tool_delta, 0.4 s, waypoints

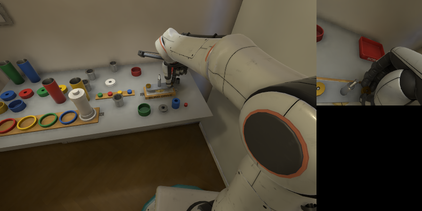R 60 489 601, 0 100 0, 29 -1 96, 13, tips 21 48 176, 34 82 177, 9 83 178, -14 59 81, -31 58 74. Base. Camera 556, 0 74 67, 100 0 0

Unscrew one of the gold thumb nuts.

R500501501500500456487t504533488i497487495m499484492r499502498l500501498 B500500500
